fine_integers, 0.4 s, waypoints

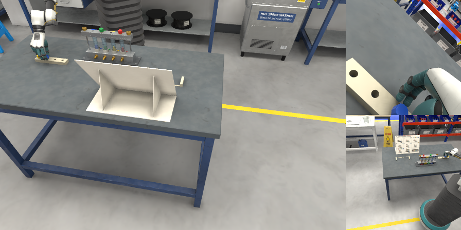R 416 -635 887, 0 0 -100, 87 -49 0, 27, tips 15 26 125, 24 68 125, 6 68 126, -10 40 66, -22 39 60. Base. Camera 1889 -591 1663, -61 35 -71, 49 87 1
41646,-63541,88737,-27124,-15850,-80,2700,1504,2584,12474,2386,6786,12518,646,6782,12560,-1001,4002,6580,-2157,3859,5982,0,0,0

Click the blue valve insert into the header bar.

41656,-63544,88734,-27131,-15859,-76,1563,1504,3182,12474,2386,6386,12518,646,6182,12560,-1003,4003,6553,-2134,3861,5986,-11,-17,-2
